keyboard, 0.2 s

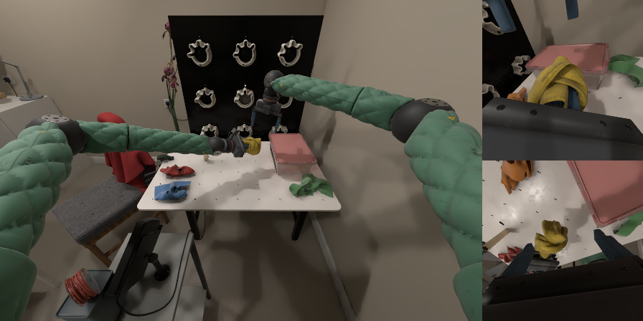R 114 382 793, -14 99 -5, 94 11 -33, 110. L 64 474 766, 88 23 42, 30 41 -86, 5. Base. Head 2 36. Camera 636, 0 60 80, 100 0 0

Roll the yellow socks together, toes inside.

R> a3 f8 w6 k1 q5 j2 L> d5 f18 w7 k4 q1 z2
